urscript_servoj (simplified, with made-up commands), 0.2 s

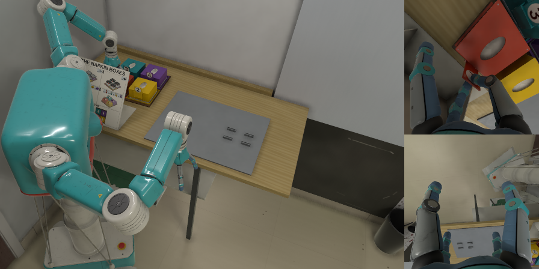R joints 89 69 -60 108 -72 103 143, 416 -260 1136, 0 0 -100, -15 99 0, 126, tips 0 -73 124, 73 0 123, 0 73 123, -72 0 123. L joints 53 131 -89 126 -76 53 63, 190 562 951, -2 -1 -100, 47 88 -2, 0, tips 0 7 123, 83 0 118, 0 -6 124, -83 0 118. Torso joints 466. Base. Camera 298 -966 2023, 19 69 -70, 98 -18 9
right: servoj([1.5592, 1.2028, -1.0457, 1.8847, -1.2611, 1.7943, 2.4955])
right: rq_move(0)
right: set_thumb([0.000, -0.073, 0.124])
right: set_index([0.073, 0.000, 0.123])
right: set_middle([0.000, 0.073, 0.123])
right: set_ring([-0.072, 0.000, 0.123])
left: servoj([0.9312, 2.2882, -1.5478, 2.1985, -1.3241, 0.9241, 1.1076])
left: rq_move(255)
left: set_thumb([0.000, 0.007, 0.123])
left: set_index([0.083, 0.000, 0.118])
left: set_middle([0.000, -0.006, 0.124])
left: set_ring([-0.083, 0.000, 0.118])
set_torso([0.466])
set_base([0.000, 0.000, 0.0000])

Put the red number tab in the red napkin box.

right: rq_move(1)
right: set_thumb([0.000, -0.072, 0.124])
right: set_index([0.072, 0.000, 0.123])
right: set_middle([0.000, 0.072, 0.124])
left: servoj([0.9238, 2.2761, -1.5564, 2.1927, -1.3343, 0.9079, 1.1121])
left: set_thumb([0.000, 0.001, 0.120])
left: set_index([0.084, 0.000, 0.118])
left: set_middle([0.000, 0.003, 0.120])
set_base([0.000, 0.000, -0.0001])
